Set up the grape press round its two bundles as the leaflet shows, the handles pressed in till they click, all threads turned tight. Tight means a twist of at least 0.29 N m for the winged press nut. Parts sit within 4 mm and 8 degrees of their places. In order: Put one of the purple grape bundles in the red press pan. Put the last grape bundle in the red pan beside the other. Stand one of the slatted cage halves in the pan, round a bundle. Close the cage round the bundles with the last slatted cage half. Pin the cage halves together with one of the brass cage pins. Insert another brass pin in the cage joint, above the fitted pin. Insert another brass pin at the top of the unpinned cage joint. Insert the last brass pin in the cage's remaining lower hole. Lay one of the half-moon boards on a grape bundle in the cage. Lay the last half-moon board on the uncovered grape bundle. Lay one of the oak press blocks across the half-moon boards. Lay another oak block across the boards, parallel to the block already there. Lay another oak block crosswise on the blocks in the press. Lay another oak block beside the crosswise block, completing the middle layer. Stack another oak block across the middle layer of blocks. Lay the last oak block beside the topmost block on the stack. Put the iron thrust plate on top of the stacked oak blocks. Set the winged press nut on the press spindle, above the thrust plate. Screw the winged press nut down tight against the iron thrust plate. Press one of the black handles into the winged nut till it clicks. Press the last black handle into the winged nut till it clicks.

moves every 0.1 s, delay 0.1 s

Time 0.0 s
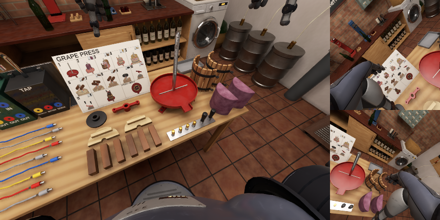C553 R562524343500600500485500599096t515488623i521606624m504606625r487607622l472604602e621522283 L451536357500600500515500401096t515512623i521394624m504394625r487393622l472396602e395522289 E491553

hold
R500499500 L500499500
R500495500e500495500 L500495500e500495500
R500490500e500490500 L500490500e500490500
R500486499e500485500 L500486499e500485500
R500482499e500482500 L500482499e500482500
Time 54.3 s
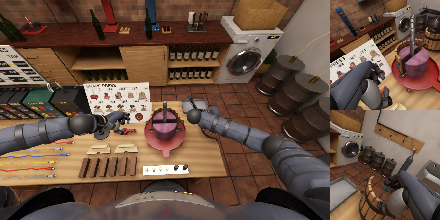C555 R565658352520592533593471524034t515523624i521571625m504572625r487572621l472574609e596605283 L452641323530595493476500403014t517474607i517433608m506456574r490460566l479461560e366567263 E500555

hold
hold
R500506501
R500513501
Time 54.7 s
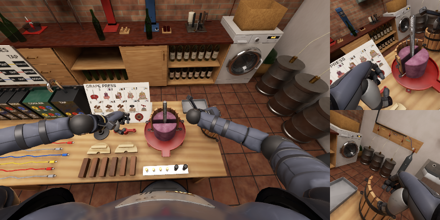C555 R566658352521592534593471523034t515523624i521571625m504572625r487572621l472574609e595606283 L452641323530595493475500403014t517474607i517433608m506456574r490460566l479461560e366567263 E500555

R500519501
R500521500t500504500i500495500m500496500r500496500l500496500
R499519500t500505500m500495500r500495500l500495500e494504501
R500515500t500505500i500495500m500495500r500495500l500495500
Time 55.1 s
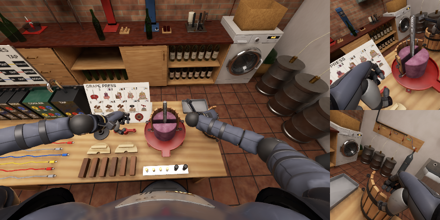C555 R566667353521592533593471523030t515525624i521568626m504569625r487569621l472571609e592608282 L452641323530595493475500403014t517474607i517433608m506456574r490460566l479461560e366567263 E500555

Rt500504500i500494500m500495500r500495500l500495500
R500502499t500504500i500495500m500495500r500495500l500494500
Rt500504500i500494500m500495500r500495500l500494500
R500500500t500504500i500494500m500495500r500495500l500494500
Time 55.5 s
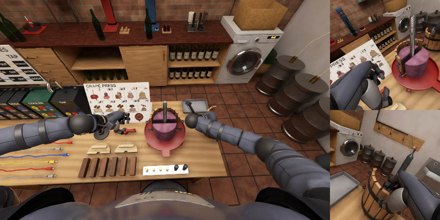C555 R566669353521592534593471523017t515530624i521562626m504563625r487563621l472564609e591608282 L452640323530595493475500403014t517474607i517433608m506456574r490460566l479461560e366567263 E500555

Rt500504500i500494500m500495500r500495500l500494500
Rt500504500i500494500m500495500r500495500l500499500
Rt500499500i500499499m500495500r500495500
Rm500495500r500495500
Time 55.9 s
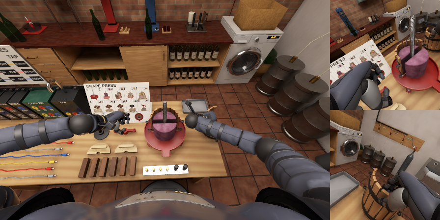C555 R566669353521592534593471523010t515533625i522558627m504557626r487557622l472560610e591608282 L452640323530595493475500403014t517474607i517433608m506456574r490460566l479461560e366567263 E500555

Rm500495500r500495500l500501500
Rt500511497i499492498m500499499r500495500l500499500
Rt501520493i499487496m500498497l500498499
Rt502527489i499484494m500496496r501496498
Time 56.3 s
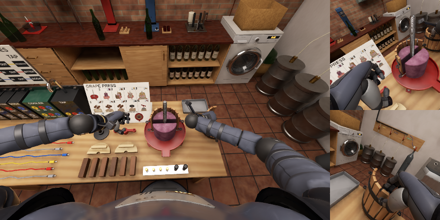C555 R566669353521592534593471523007t515533624i521557626m504553625r487551622l472560609e591608282 L452640323530595493475500403014t517474607i517433608m506456574r490460566l479461560e366567263 E500555

Rt502525490i499484494m500495497r501494497l501498500
Rt501521493i499485495m500496499l501500500
R500498500t501517495i499487496m500498500r501496498
R499493499499497499500l500499500
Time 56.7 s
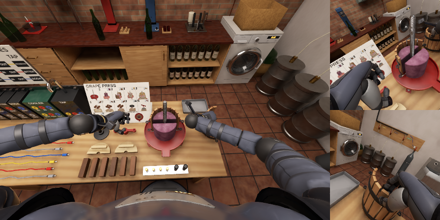C555 R565669353521592534593471523005t516534624i522556626m504552624r487551622l473559609e591609282 L452640323530595493475500403014t517474607i517433608m506456574r490460566l479461560e366567263 E500555

R497486499499494499500t500518494i498488495l500501500
R494474497500490499500t500521492i498486494m501498498l499500500
R493462493501486499500t500523491i498485493l500499500
R495456483500484499500t501525490i499483493m500497498r501496498e532479493
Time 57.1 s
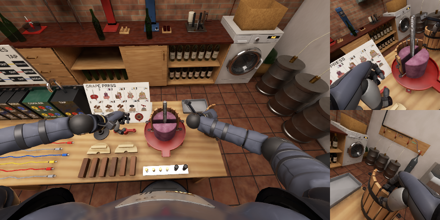C555 R563661351517592535589470534005t516534624i521556626m504552624r487551622l472559609e595606281 L452640322530595492475500403014t517474607i517433608m506456574r490460566l479461560e366567262 E500555

R498456474500484499500e535477490
R498462468500483499500t500524490e534478485
R497469465500482499500l500499500e531480482
R494478465500482499500e527482481
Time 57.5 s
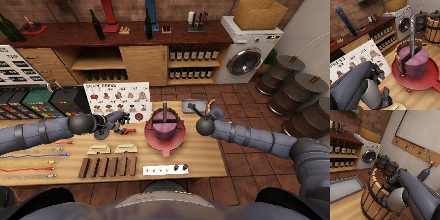C555 R562644340509592539577469556005t517534624i523556626m504552624r487551622l473559609e609597277 L452641323530595492475500403014t517474607i517433608m506456574r490460566l479461560e366567263 E500555

R492485468501482500500e522484482
R490491470501482500500m501498499l500498500e519486483
R488495471500482499500
R487499473500482499500
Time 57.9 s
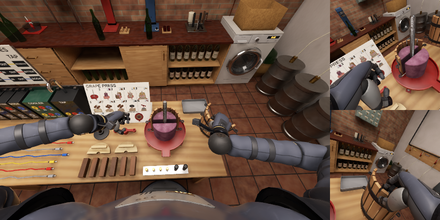C555 R557638327498591541559468574005t517534624i523556626m504552624r487551622l473558609e620590269 L452640323530595492475500403014t517474607i517433608m506456574r490460566l479461560e366567263 E500555

R487502474501482499500
R486503474501482499500
R486504474501482500500t499525490i497482492m500499500l500498499
R486505474500481500500
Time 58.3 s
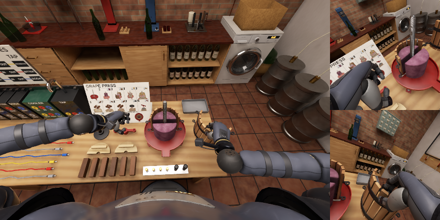C555 R552639317490591540539467586005t517534624i523556626m505552624r487551622l473558609e625586262 L452640323530595493475500403014t517474607i517433608m506456574r490460566l479461560e366567263 E500555

R485505474500481499500
R485504475501482499500e507490491
R485504476501482500500e506490493
R483503477501481500500
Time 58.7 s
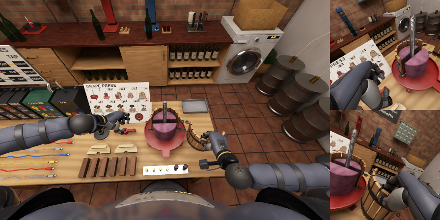C555 R544642304479591536510466593005t517534624i523556626m505552624r488551622l473557609e628583257 L452641323530595493475500403014t517474607i517433608m506456574r490460566l479461560e366567263 E500555

R480502478501481500500
R474501481500482500500
R468500486500483499500
R459496496501485500500
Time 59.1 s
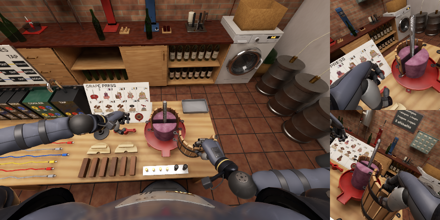C555 R534643295470591529484466592005t517534624i523556626m505552624r488551622l473557609e629581255 L452640323530595493475500403014t517474607i517433608m506456574r490460566l479461560e366567263 E500555

R452492506501489500500t498525490m499500500l501499500e475526532
R451489516500494500500e466528541
R453489522e462526540
R459495525e463521534
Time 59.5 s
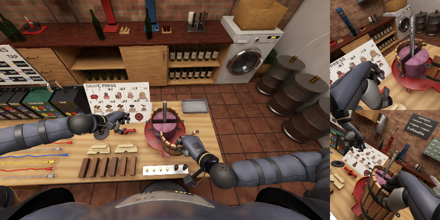C555 R513640299467591525471465589005t517534624i523556626m504552624r487551622l474558609e619592268 L452640322530595493476500403014t517474607i517433608m506456574r490460566l479461560e366567263 E500555

R467503525e468515527
R479513522
R490518519501500500500
R498518513
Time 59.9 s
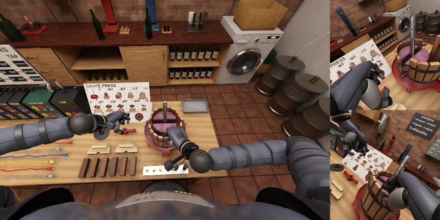C555 R501644309467591525471466589005t517534624i523556626m504553624r487551622l474558609e606599279 L452641322530595492475500403014t517474607i517433608m506456574r490460566l479461560e367567263 E500555

R501513508t497525490i497481491m501500500l499499500
R501506503
Rt498525490m501496498l500499499
hold
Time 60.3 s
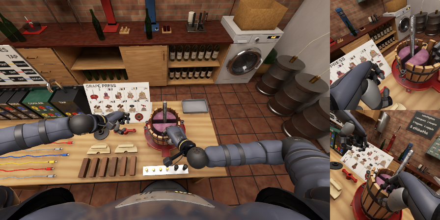C555 R501649312467591525471466589006t517531625i528553625m505552624r488551622l474558609e604601279 L452640323530595493475500403014t517474607i517433608m506456574r490460566l479461560e366567263 E500555

hold
R499501504497503500500
R499504509493506500500
R500505512493506500500e493498509
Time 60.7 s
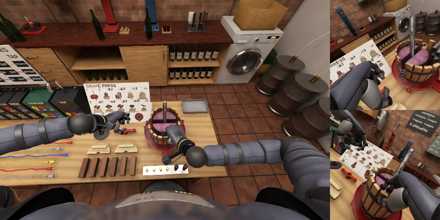C555 R500649314468592522474469591005t517531625i528553625m505550623r488551622l475558609e603601280 L452640323530595493475500403014t517474607i517433608m506456574r490460566l479461560e366567263 E500555

R500505511495505501500t499528489i492484492m500499499l499500500
R500503510
R500500510
R501500510500500499500i501487495m500497498r501495498l499500500
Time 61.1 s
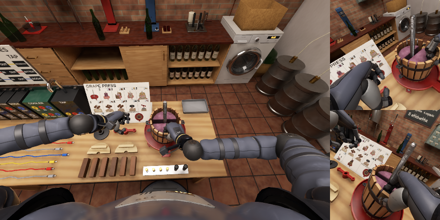C555 R500651318469593518480475595005t514533624i517553625m505552624r487551622l474558609e601601283 L452641323530595493475500403014t517474607i517433608m506456574r490460566l479461560e366567263 E500555

R501501509
R500501506
hold
hold
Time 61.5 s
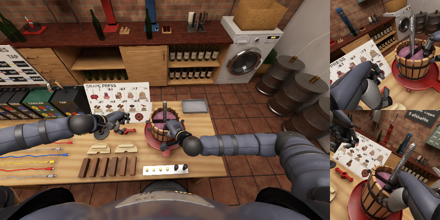C555 R500651321469593518479475595005t514533624i519554625m505552623r488551622l473559609e601600285 L452641323530595493475500403014t517474607i517433608m506456574r490460566l479461560e366567263 E500555

R499503502500500499500
R498504502500500497500
R498504502499500496500
R497505502499500496500
hold
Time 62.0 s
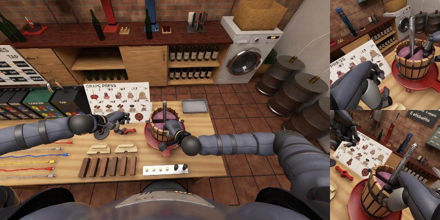C555 R500651321472594517478477595005t515533624i519554625m505552623r488551622l473558609e599600286 L452640323530595493475500403014t517474607i517433608m506456574r490460566l479461560e366567263 E500555

hold
hold
R499505503499500496500
R498506503498499494500
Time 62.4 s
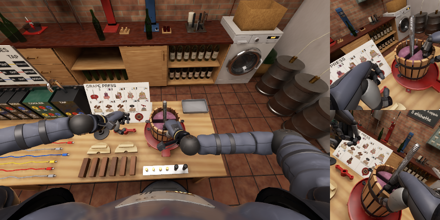C555 R499652321473595516478477595005t515533624i519554625m505551623r488551622l473558609e598600286 L452640323530595493475500403014t517474607i517433608m506456574r490460566l479461560e366567263 E500555

R498506503498499495500
hold
hold
hold
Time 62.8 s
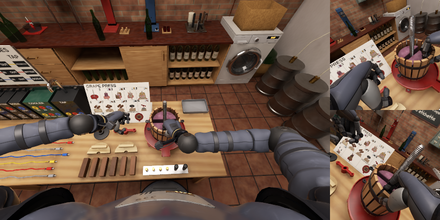C555 R499652321479597514475481595004t515533624i519554625m505551623r488550622l473558609e596599289 L452640323530595493475500403014t517474607i517433608m506456574r490460566l479461560e366567263 E500555

R499506503498499497500
R499507503497498494500e493495510
R499507503
hold
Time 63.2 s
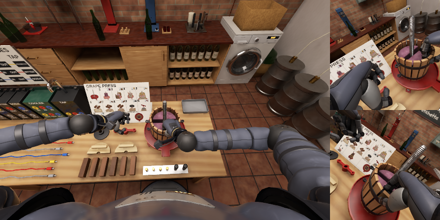C555 R499652322482598512473484595004t515533624i519554625m505551623r488550622l473558609e595598291 L452640323530595493475500403014t517474607i517433608m506456574r490460566l479461560e366567264 E500555

hold
R499507503498499496500
R499508504497498493500
hold
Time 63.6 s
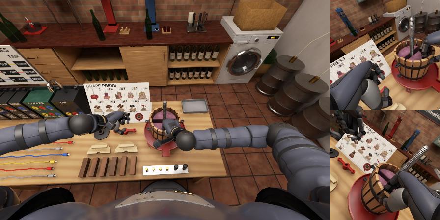C555 R499652322485598510472486595004t516533624i519554625m505551623r488550622l473558609e594597293 L452640323530595493475500403014t517474607i517433608m506456574r490460566l479461560e366567264 E500555

R500508503499499498500
hold
hold
R500508503499500498500i501486494m500498500r500498499
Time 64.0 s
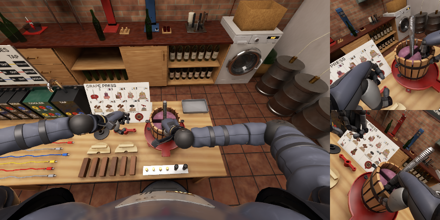C555 R499653322488599508469489595004t516533624i519554625m505551623r488549621l473558609e593597294 L452640323530595493475500403014t517474607i517433608m506456574r490460566l479461560e366567264 E500555

R500508503498499496500
R500508504498499495500
R500509504498499496500
hold
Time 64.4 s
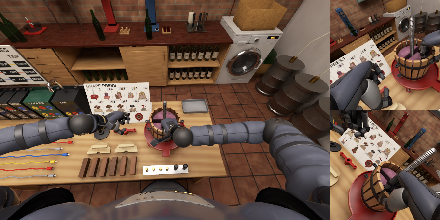C555 R499653322492599506468492594004t517533624i521554625m505550623r488549621l473558609e592596295 L452640323530595493475500403014t517474607i517433608m506456574r490460566l479461560e366567264 E500555

Rt501527490i499487495m500498499
hold
hold
R500509503499500499500t500514496i500493498m500499500r500499500 L501505499
Rt500501500i501500500m500501500r500501500 L504511494
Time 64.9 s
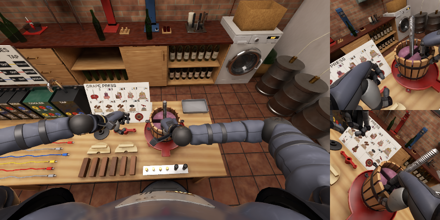C555 R499653322493600505467493594004t517533625i521553625m505550623r488549621l473558609e591596296 L452640323530595493476500403014t517474607i517433608m506456574r490460566l479461560e366567264 E500555

Rt500499500i500502500m500502500r500502500l500502500 L507520487500498499500
Rt499499499i500505500m500504500r500504500l500503500 L510528481500496498500
Rt499499499i500507501m500504500r500504500l500505500 L513534475500495497500
Rt498497499i500515502m500512502r500508500l500508500 L515538471500494497500
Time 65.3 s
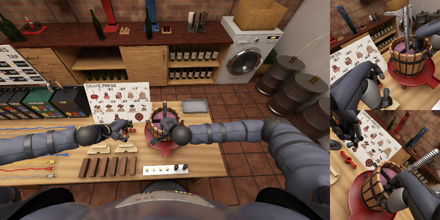C555 R499653322493600505467493594009t518527625i520552623m505552623r488551621l473561609e591596296 L456650315532594494479501402014t517474607i517433608m506456574r490460566l479461560e367573262 E500555

Rt497494499i500519502m500516502r500512500l500508500 L516539470500493497500e510532491
R502506501t496495499i501522502m500518502l500506500 L516540470500492496500e512532489
R501501501i501520502m499516503r500510501 L515540471501492496500
R501496500t499503501i501515502m499512503 L515540471501493496500
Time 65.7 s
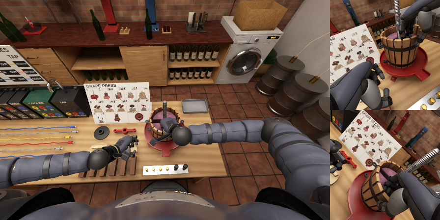C555 R499653322493600505467493594030t515522624i521567624m505567623r488563621l473569609e591596296 L463667302538592498490502401014t517474607i517433608m506456574r490460566l479461560e372586258 E500555

R503489499t500504501i500505501 L515540472500493496500
R508484499i500494500m500498500 L516540472500493496500
R518480499500500501500i500491500m500494500e518484500 L515538475501493497500e521530482
R527477500499500502500m500493500 L513533480501494498500
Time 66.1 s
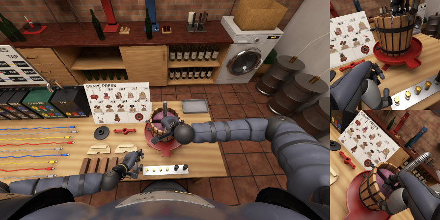C555 R502648322493600504468494594033t515525625i521573625m504574626r488568622l473570609e593594295 L470685289544590502501502400014t517474607i517433608m506456574r490460566l479461560e380601248 E500555

R537478505496501506500m500496500 L510523486501496499500
R544479509495501509500 L506514491
R548480510495502511500i500499500 L503506496
R548480510494502511500e546463463 L501502499500500500500
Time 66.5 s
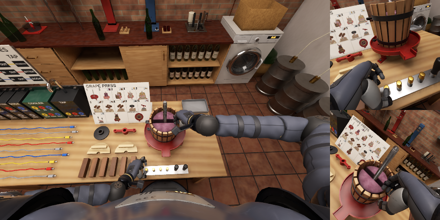C555 R518638324484599500469495595028t515526625i521568625m504568626r488568622l473570609e610583288 L473693284545589506506503400014t517474607i517433608m506456574r490460566l479461560e386609243 E500555

R548481509494502511500e539462462
R547483509495502510500
R543485506496501509500
R538487505496501507500
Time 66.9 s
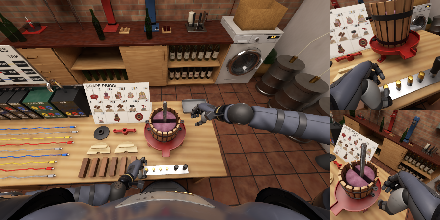C555 R538630327468595493473498596027t515526625i521568625m504568626r488568622l473570609e628567271 L473694284545589506506503400014t517474607i517433608m506456574r490460566l479461560e386610242 E500555

R527491503497501505500
R516495502
R507498501500500501500
hold
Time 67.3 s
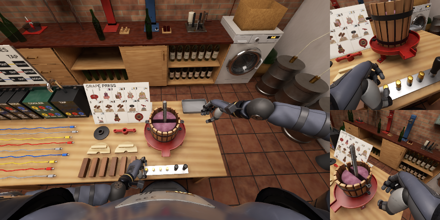C555 R548626328462592490474499596027t515526625i521568625m504568626r488568622l473570609e633560261 L473694284545589506506503400014t517474607i517433608m506456574r490460566l479461560e386610243 E500555

hold
hold
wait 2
R500501501
hold
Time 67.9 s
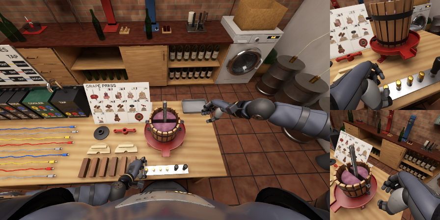C555 R548626328462592490474499596027t515526625i521568625m504568626r488568622l473570609e634560261 L473694284545589506506503400014t517474607i517433608m506456574r490460566l479461560e386610243 E500555

hold
hold
L500506499
L501513498500500499500t501495500i501505500
L501515498
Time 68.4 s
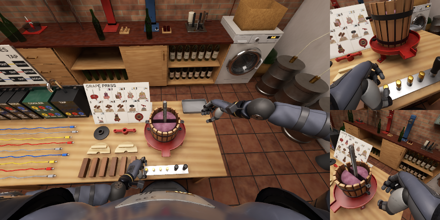C555 R548626329462592490474499596027t515526625i521568625m504568626r488568622l473570609e634560261 L473695284545589506506503400014t517474607i517433608m506456574r490460566l479461560e387610242 E500555

L500514499i501506500
L500509499i500505500
Lt500499500i500505500
Lt500498499i500501499
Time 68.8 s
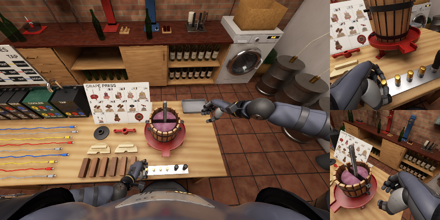C555 R548626329462592490474499596027t515526625i521568625m504568626r488568622l473570609e634560261 L474700283546589506506503400006t518469607i518439608m506456574r490460566l479461560e389612241 E500555

Lt500500499i500502499r500500499
Lt500498498i501504498m500500497r500500497l500500498
hold
Lt501496498i501505498m500500497r500500497l501500497
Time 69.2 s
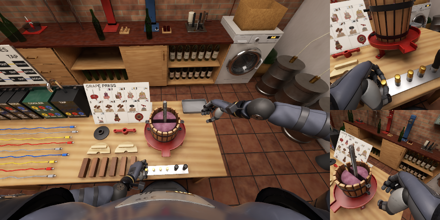C555 R548626329462592490474499596027t515526625i521568625m504568626r488568622l473570609e634560261 L473700283546589506506503400005t518469606i518441608m506456573r490460565l479461559e389612241 E500555

Lt500497499m500500497r500500497
Lm500500497r500500497l501499497
Lm500500497r500500497
R499500499
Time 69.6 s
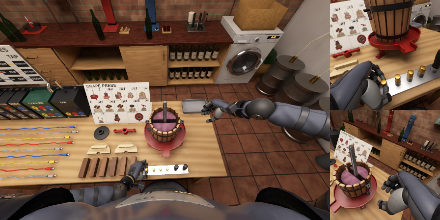C555 R548626329462592490474499596027t515526625i521568625m504568626r488568622l473570609e634560261 L473700283546589506506503400004t518468606i518441608m507456569r490460562l479461556e389612241 E500555

R493502499501500500500 Lm500500497r500499498l500499498
R485505499503501500500
R473509497506501499500
R460511493509501499500t500496500i500504500m500503500r500504500l500504500 Lm500499499r499499498l500499499
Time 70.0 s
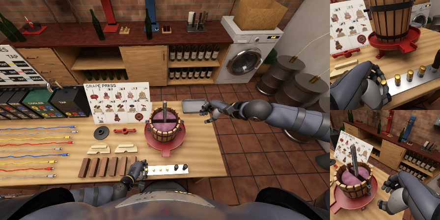C555 R545628328462592492474497597027t515526625i521568625m504568626r488568622l473570609e633562263 L473700283546589506506503400004t518468606i518441608m507456566r490459559l479460553e389612241 E500555

R451513490510502500500
R447514488511502500500t500497500e474544524
R446514487512502500500e467549522
R448514487513503499500e462552517
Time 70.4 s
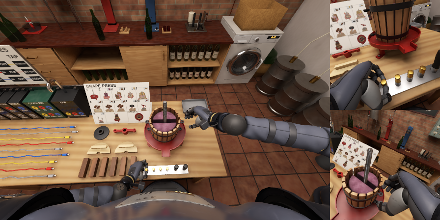C555 R526633325463593506476484596034t515522625i521571625m504571626r488572622l473574609e625578272 L473700283545589506506503400005t518468606i518441608m507455565r490458557l479459552e389612241 E500555

R451514485513503499500e460551511
R457512485512502500500e461545505 L500500500
R469509488509502500500e470532500
R481505493506501500500
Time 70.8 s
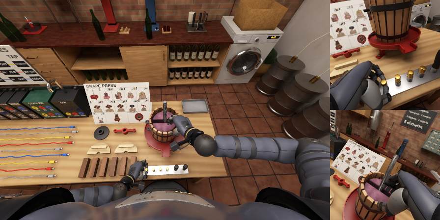C555 R505639319464590524480467592034t515522625i521572626m504571626r488572622l473574609e608599277 L474700283546589506506503400005t518467606i518441608m507455565r490458557l479459552e389612241 E500555

R491503497
hold
hold
hold
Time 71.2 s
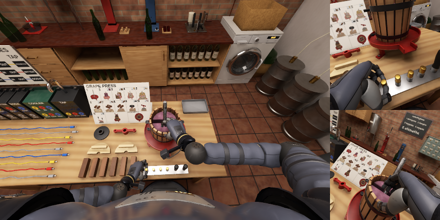C555 R499641318464589529481462590034t515522625i521572626m504571626r488572622l473574609e603604277 L473701283546589506506503400005t518467606i518441608m507455565r490458557l479459552e389613241 E500555

R501506500
R501512500
R501518500
R501520500t500506500i500495500m500495500r500495500l500495500
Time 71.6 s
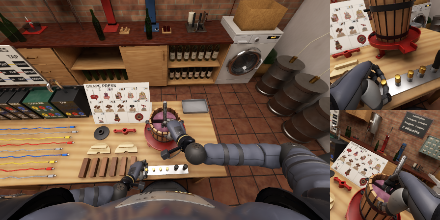C555 R500644318464589529480462591034t515522625i521572626m504571626r488572622l473574609e603605276 L474701283546589506506503400005t518467606i518441608m507455565r490458557l479459552e390613241 E500555

R500519500t500507500m500494500l500494500
R500515500t500507500i500494500m500494500r500495500
R500508500t500506500i500494500m500494500r500495500l500495500e499501501
Rt500505500i500494500m500494500r500495500l500495500
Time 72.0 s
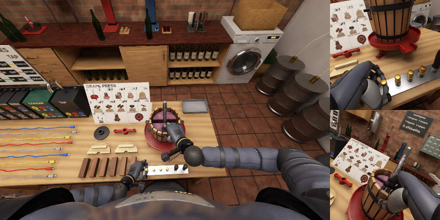C555 R500651318464589529480462590023t515529625i521567626m504566626r488567622l473568609e602607273 L473701283546589506506503400005t518467606i518441608m507455565r490458557l479459552e389613241 E500555

Rt500505500i500494500m500494500r500495500
Rt500505500i500494500m500494500r500495500l500496500
Rt500506500i500494500m500494500r500495500l500496500
Rt500501499i500499499m500494499r500494500l500500501
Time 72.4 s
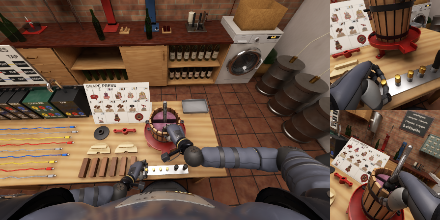C555 R500652318464589529480462590010t515534625i521560626m504558626r488561622l472563609e602607274 L473700283546589506506503400005t518467606i518441608m507455565r490458557l479459552e389612241 E500555

Rt500504499i499496499m500499499r500493500
Rt501513495i499492497m500498498r500493500l500499500
Rt502523492i499487496m501496498
Rt503528488i499484494m501494497r501495498l500497499
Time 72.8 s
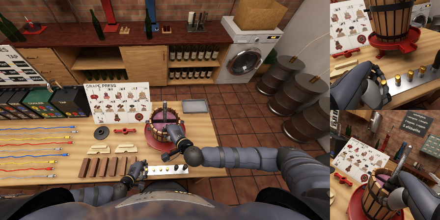C555 R500652318464589529480462590007t515535625i521558626m504555625r487554622l472563610e602607274 L473700283546589506506503400005t518467606i518441608m507455565r490458557l479459552e389612241 E500555

Rr501494497
Rt502526489
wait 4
R500499500
hold
